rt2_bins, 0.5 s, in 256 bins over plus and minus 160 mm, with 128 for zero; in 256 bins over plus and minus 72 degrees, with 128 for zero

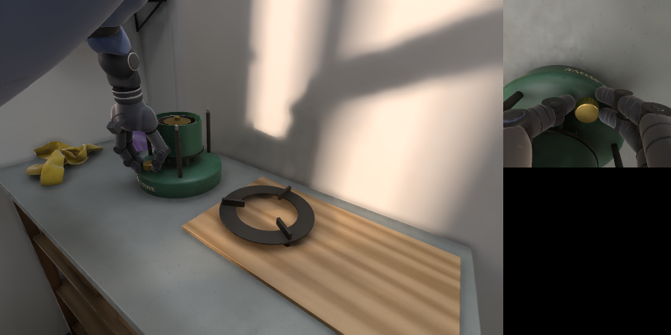R 623 236 922, 14 5 -99, -34 94 0, 29, tips 0 -28 177, 15 20 178, -15 27 178. Camera 266 -332 1239, 75 48 -45, 56 -82 6

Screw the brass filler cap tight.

0 128 129 128 129 128 117 229 128 136 126 128 123 126 128 122 126
